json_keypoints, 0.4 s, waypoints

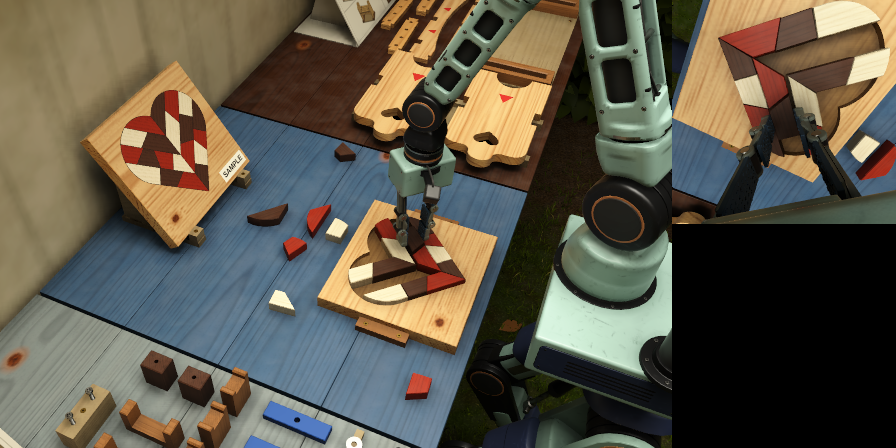R 348 -63 860, 0 0 -100, 71 71 0, 31. Base. Camera 138 769 1735, 28 -64 -71, -91 -41 1
{"arm": {"points": [347.9, -62.9, 980.2, 329.6, -80.8, 860.2, 365.4, -44.9, 860.1]}, "base": [0.0, 0.0, 0.000]}

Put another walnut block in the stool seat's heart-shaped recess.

{"arm": {"points": [347.9, -62.7, 978.7, 326.0, -84.3, 858.7, 369.0, -41.1, 858.6]}, "base": [-0.1, 0.1, 0.000]}
